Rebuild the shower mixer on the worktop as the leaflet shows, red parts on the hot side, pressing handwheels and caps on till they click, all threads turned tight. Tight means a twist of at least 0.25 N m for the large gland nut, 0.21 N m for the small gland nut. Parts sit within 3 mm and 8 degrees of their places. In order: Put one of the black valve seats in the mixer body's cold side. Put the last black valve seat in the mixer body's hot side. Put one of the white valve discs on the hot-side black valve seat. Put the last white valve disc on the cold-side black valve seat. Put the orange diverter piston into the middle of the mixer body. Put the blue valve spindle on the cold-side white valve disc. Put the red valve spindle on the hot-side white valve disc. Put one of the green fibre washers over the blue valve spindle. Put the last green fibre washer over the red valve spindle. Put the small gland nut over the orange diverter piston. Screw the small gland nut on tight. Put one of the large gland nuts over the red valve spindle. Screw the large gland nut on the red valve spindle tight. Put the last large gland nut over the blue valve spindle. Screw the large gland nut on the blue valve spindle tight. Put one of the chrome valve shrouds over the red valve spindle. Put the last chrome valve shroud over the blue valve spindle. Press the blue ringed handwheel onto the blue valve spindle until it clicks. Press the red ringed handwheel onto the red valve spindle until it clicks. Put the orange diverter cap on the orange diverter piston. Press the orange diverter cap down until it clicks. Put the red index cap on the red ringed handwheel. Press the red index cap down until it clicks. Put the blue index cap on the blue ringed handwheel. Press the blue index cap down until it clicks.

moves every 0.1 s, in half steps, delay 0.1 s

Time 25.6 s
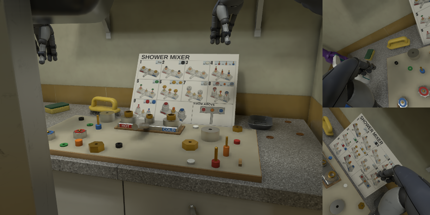C515 R546500453500600500488500599096t515488623i521606624m504606625r487607622l472604602e583486364 L417512457500600500512500401096t515512623i521394624m504394625r487393622l472396602e345471400

R463502498
R440504497
R421506497
R406508496
R397508495e466528567
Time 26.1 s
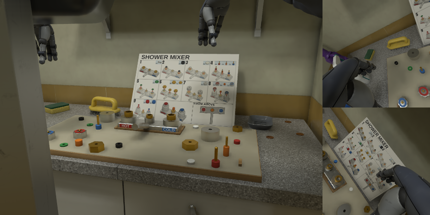C515 R534502452501600500488500599096t515488623i521606624m504606625r487607622l472604602e582485369 L417512457500600500512500401096t515512623i521394624m504394625r487393622l472396602e345471400

R393508496
R393510496
R393510496
R395510496
R405508494498500501500
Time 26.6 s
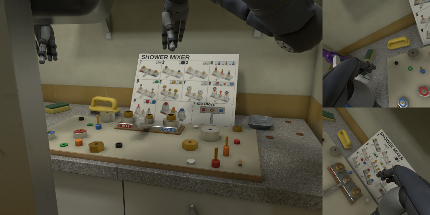C515 R506504451500600500489500599096t515488623i521606624m504606625r487607622l472604602e568495389 L417512457500600500512500401096t515512623i521394624m504394625r487393622l472396602e345471400

R418508494
R442506497
R463504498
R483502499
R496500499
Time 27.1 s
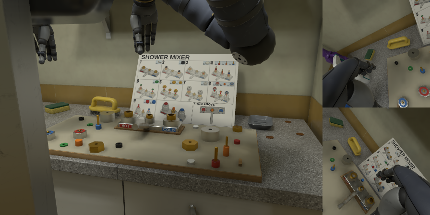C515 R486506450500600500489500599096t515488623i521606624m504606625r487607622l472604602e552502401 L416512457500600500512500401096t515512623i521394624m504394625r487393622l472396602e345471400

hold
hold
B500500499
B500500491
B500500475
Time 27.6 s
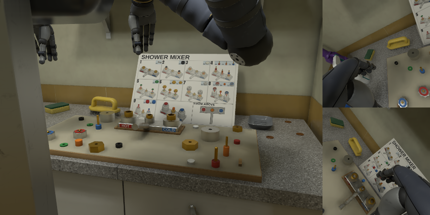C515 R486506450500600500489500599096t515488623i521606624m504606625r487607622l472604602e551502401 L417512457500600500511500401096t515512623i521394624m504394625r487393622l472396602e345471400

R504500499 B500500458
L506498500 B500500444
B500500436
R504500499 B500500434
L502500499 B500500437
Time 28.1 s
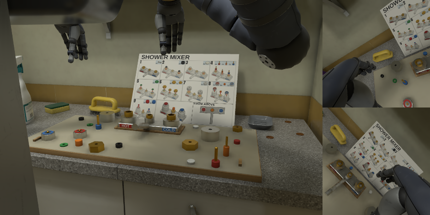C515 R508506443500600500508500600096t515488623i521606624m504606625r487607622l472604602e562502384 L442512462500600500493500400096t515512623i521394624m504394625r487393622l472396602e358471418

B500500445
L496500499 B500500457
B500500473
R496500501
L494500500
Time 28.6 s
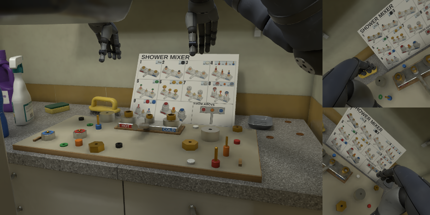C515 R526506432500600500524500597096t515488623i521606624m504606625r487607622l472604602e570502364 L463512463500600500476500403096t515512623i521394624m504394625r487393622l472396602e376471435

R494498502 L494500500
hold
hold
hold
hold
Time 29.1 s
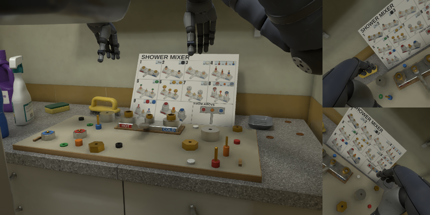C515 R525506433500600500523500597096t515488623i521606624m504606625r487607622l472604602e570502364 L462512463500600500477500403096t515512623i521394624m504394625r487393622l472396602e375471434

Li499500500m500508500r500502501
Li497500500m500530494r500525500l501510505
Li495500500m501552474r501555484l504540505
Lm502550454r502558458l507562483
Li497500500m502528459r502535447l506550456
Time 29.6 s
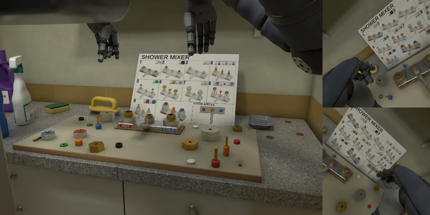C515 R525506433500600500524500597096t515488623i521606624m504606625r487607622l472604602e570502364 L462512463500600500477500403079t515512623i517395624m505440608r488438613l475426609e375471434

Lm501508477r501511464l503522457
Lr501501486l500501478
Lm500500498r500500496l500499494
Ll501500498
Ri499500500m500491500r500498500 Lr500500499l501500498
Ri497500500m500470494r500475500l501490505
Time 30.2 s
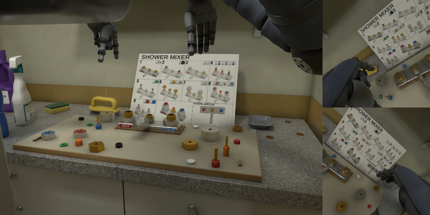C515 R525506433500600500524500597096t515488623i521606624m504606625r487607622l472604602e570502364 L462512463500600500477500403072t515512623i515395624m506456575r490460566l479462562e375471434

Ri495500500m501448474r501445484l504460505 Ll500500498
Ri495500500m502451454r502442458l507438483
Rm502472458r502465448l506450456 Ll500500499
Rm501492477r501490464l503478457
Rl500499478
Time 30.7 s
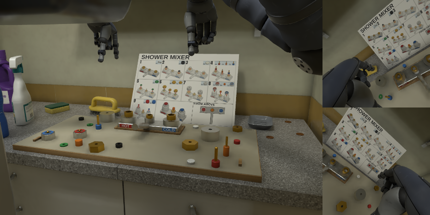C515 R525506433500600500524500597072t515488623i515605624m506545582r489541581l478540585e570502364 L462512463500600500477500403072t515512623i515395624m506456575r490460566l479462560e375471434

Rm500500498r501500496l500501494
Rl501500498
Rr500500499l501500498
hold
R497502499t500504501i500491502l500501498 L498502501t500496501i500508501
R492508501t500512502i500483499 L494508506t500488501i500516500
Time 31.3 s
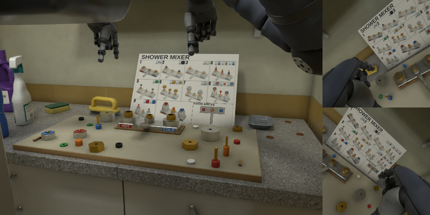C515 R525506433500600500524500597071t515488623i515605624m506544574r490540566l479539561e570502364 L462512463500600500477500403071t515512623i515395624m506456575r490460566l479462560e375471434

R482516502t500511501i500484497 L487516513t500488501i500515496
R469530502t500511499i500488489 L479528520t500489499i500514488
R458540502t500509493i501488484 L474538528t500490493i501512484
R450548502502502499500t500511487i501490488 L469546532502500499500t500488485i501510488
R448552503t500511484i501491494 L465548535502498499500t500489485i501508495
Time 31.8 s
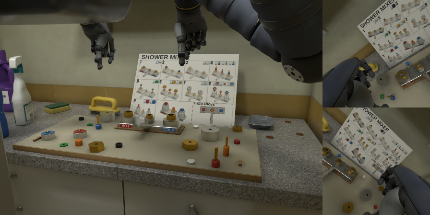C515 R517514433500600500524500597039t516506621i516578611m506544574r490540566l479539560e566506365 L457519468500600500477500403038t516493620i516422610m506456575r490460566l479462560e372473432

R446552504t501512489i501498499 L464550538t501489489i500503499
R446552504t500505497i501498499 L464550538t500497498i501502499m500500499
R446554504t500508499i501491497m500500498r500500498l500500498 L465552535502500499500t500492498i501509497m500500497r500500498l500499498
R448554503502502499500t500501498i500498500m500499500r500499500l500500499 L466552537t500497499i500501500m500501500r500499500l500499500e485506488
R448552503m500500501r500500501 L464552538t501491496i501507498m500500499r500500499l500499499
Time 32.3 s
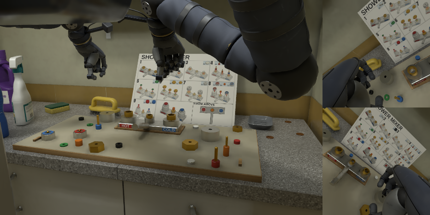C515 R503528435500600501525499597020t516521608i517568606m506544573r490540565l479539559e556513365 L448533478500600501477501403020t516479607i517432606m506456573r490460565l479461559e366476427

R446552504t501500499i500501501m500500501r500500501 L464548538502498499500t501500499i500497501m500500501r500500501l500500501
R446552504t501508498i501492497m500500498r500501498l500500499 L465550535t500499499i500502500l501500500
R446554504t500502500i500501500m501500500r500500501l500500501e465516501 L466550537t500503501i499496502
R446554504m500500501r500500501e465514501 L466550537
R448552503502502499500e460514501 L466552537502500499500
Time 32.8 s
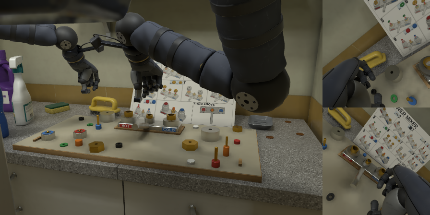C515 R488543436501600501525499597017t517524606i517568607m507543573r490540566l478539559e545518365 L438547489500600501478501402018t517477606i517430607m506456574r490460566l479461559e364479425

R448552501e460514499 L466550537i500499500
R448554503e460514499 L465550535
R453558503e463512498 L465550535502498499500
R461562503503502501500e466510495 L466550537
R473566501e476510491 L466552537
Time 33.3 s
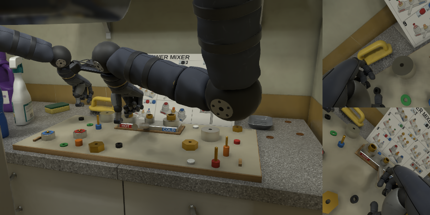C515 R474558437501600502526498596020t516522606i517571607m506543575r490540566l478539560e534522365 L429562499501600502479502402020t517478606i517429608m506456574r490460566l479461559e366483424

R485568499e483508489 L469552532
R493560498e488506489 L476546523503498501500
R498544501e493504492 L488536515
R500526500e497502497 L494522506
R501514497502502499500 L499510503
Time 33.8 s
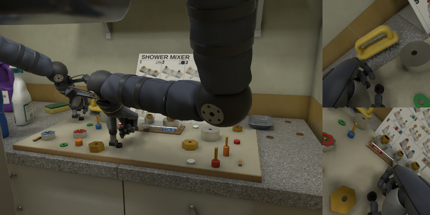C515 R471574437501600503527497596020t516522606i517571607m506543575r490540566l478539560e529524363 L422574506501600503480503402020t517478606i517429608m506456574r490460566l479461559e372487425

L500504500
R500500500500500500500
hold
R500500500
Rt501504500i500496500
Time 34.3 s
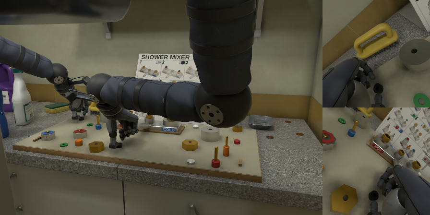C515 R471575437501600503527497596020t516522606i517571607m506543575r490540566l478539560e529524362 L422575506500600503480503402020t517478606i517429608m506456574r490460566l479461559e373488425

R502508499t501505500i500495500
R500514500
R500510500i500495500
Rt500501500i500495500
Rt500502500i500495500
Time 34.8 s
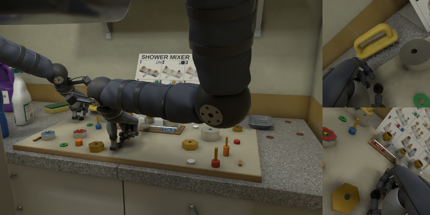C515 R471577437501600503527497596012t517527606i517565608m506543574r490540566l478539560e528524362 L422575506500600503480503402020t517478606i517429608m506456574r490460566l479461559e373488425

Rt500503500i500495500
Rt500504500i500495500
Rt500501500i500499500
Rt500501499i500498498m500500499r500500499l501500499
Rt501503498i501496497m500500497r500500497l501500497
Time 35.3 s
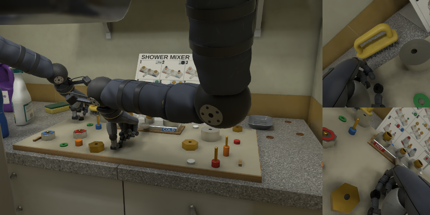C515 R471576437501600503527496596008t517529607i518561608m506543574r490540566l478539560e528524362 L422575506500600503480503402020t517478606i517429608m506456574r490460566l479461559e373488425

Rt501505498i501494497
R500498500m500500497r500500497l501500497
R500488500t500505498i501493497m500500497r500500497
R500474500m500500497r500500497l500500498
R500456500m500500497r500500497l500500498
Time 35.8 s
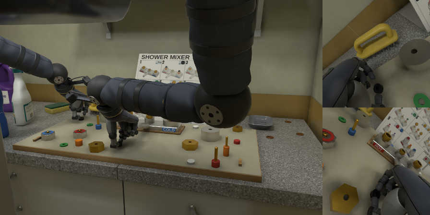C515 R471575437501600503527497596006t518531607i518561608m506544570r490540562l479539556e529524362 L422575506500600503480503402020t517478606i517429608m506456574r490460566l479461559e373488425

R503440501
R520426514m500500497r500501497l500501498e518488521
R541426528500502500500e531482530
R565450548m500500497r500501498l500501498
R584482560
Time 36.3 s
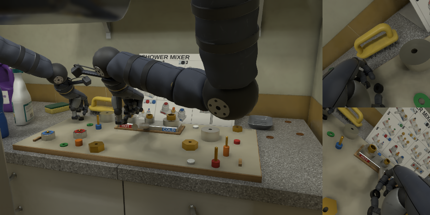C515 R477558441501600504528496596006t518531607i518561608m506544565r490541558l479540553e533522366 L422575506500600503480503402020t517478606i517429608m506456574r490460566l479461559e373488425

R591496564
R591500564t499505497m500501499r499501499l500501499
R590500565
R589500563500502500500e541472520
R583500558m500501499r500501499e535472522
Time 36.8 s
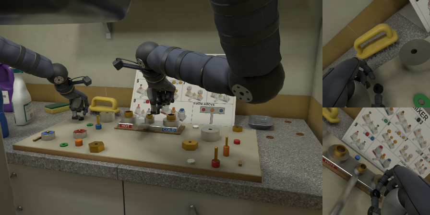C515 R502557459501600503528497596007t518531607i518561608m506544563r490542556l478542551e545516370 L422575506500600503480503402020t517478606i517429608m506456574r490460566l479461559e373488425

R575504553e525476517
R558512539e515484512
R539516527
R520514514502502499500
R506510504
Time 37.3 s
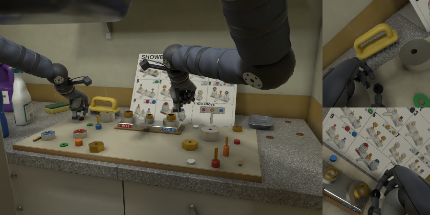C515 R518560470501600503529497596007t518531607i518561608m506545562r490543556l478542551e551510375 L422575506500600503480503402020t517478606i517429608m506456574r490460566l479461559e373488425

R499506498
hold
hold
hold
R480500505
R465500510
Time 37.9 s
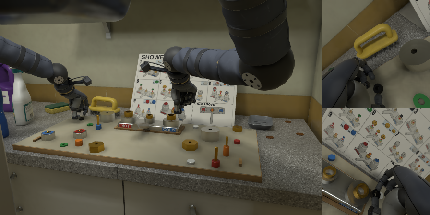C515 R518560470501600504529496595007t518531607i518561608m506545562r490543556l478542551e551510374 L422575506500600503480503402020t517478606i517429608m506456574r490460566l479461559e373488425

R467502509
R480506505
R490508501
R498506501
R502504499
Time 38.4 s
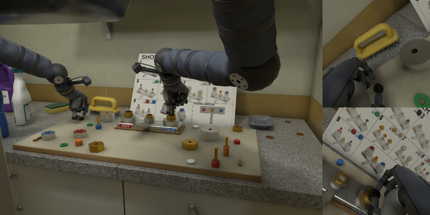C515 R511562472501600504530496595007t518531607i518561608m506545562r490543556l478542551e546511377 L422575506500600503480503402020t517478606i517429608m506456574r490460566l479461559e373488425

hold
hold
hold
R500496500
R500494500
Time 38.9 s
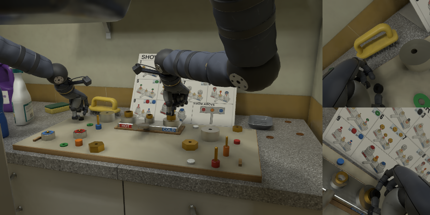C515 R511562472501600504530496595007t518531607i518561608m506545562r490543556l478542551e546511377 L422575506500600503480503402020t517478606i517429608m506456574r490460566l479461559e373488425

R500498500
R500504500
hold
hold
hold
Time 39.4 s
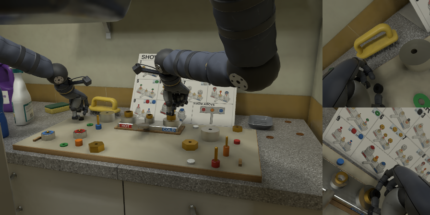C515 R512562472501600504530496595007t518531607i518561608m506545562r490543556l478542551e546511377 L422575506500600503480503402020t517478606i517429608m506456574r490460566l479461559e373488425

R498496501
hold
hold
R499502498
R499504498
hold
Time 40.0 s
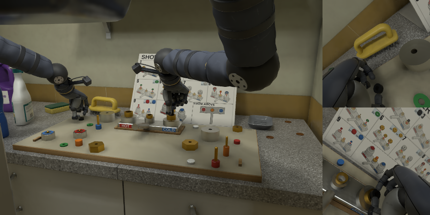C515 R511562472501600504530496595007t518531607i518561608m506545562r490543556l478542551e545511377 L422575506500600503480503402020t517478606i517429608m506456574r490460566l479461559e373488425

R500500500
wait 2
R502496499
R503494501
R503498501
R500504500
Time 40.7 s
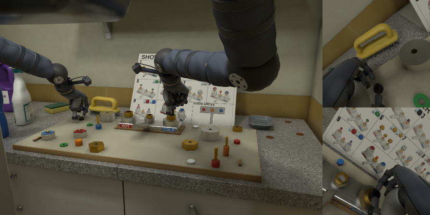C515 R511562472501600504529496595007t518531607i518561608m506545562r490543556l478542551e546511377 L422575506500600503480503402020t517478606i517429608m506456574r490460566l479461559e373488425

hold
hold
hold
R500502500
R499504498
R499506498
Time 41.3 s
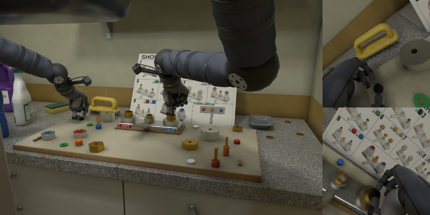C515 R511562472501600504530496595007t518531607i518561608m506545562r490543556l478542551e545511377 L422575506500600503480503402020t517478606i517429608m506456574r490460566l479461559e373488425

R502506499
R502504499
R504502499
hold
hold
